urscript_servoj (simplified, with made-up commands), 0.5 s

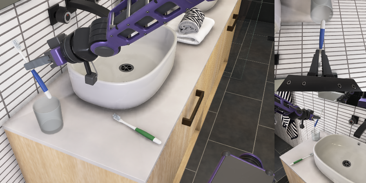R joints -33 43 -22 90 -20 -15 43, 751 225 202, 86 23 -47, -18 97 14, 8. Torso joints 57. Camera 177 585 602, 44 -65 -62, -83 -56 0
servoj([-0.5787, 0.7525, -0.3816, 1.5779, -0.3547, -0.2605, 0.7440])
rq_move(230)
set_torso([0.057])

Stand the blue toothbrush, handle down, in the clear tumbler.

servoj([-0.6177, 0.8089, -0.4536, 1.5722, -0.3050, -0.3914, 0.7214])
rq_move(255)
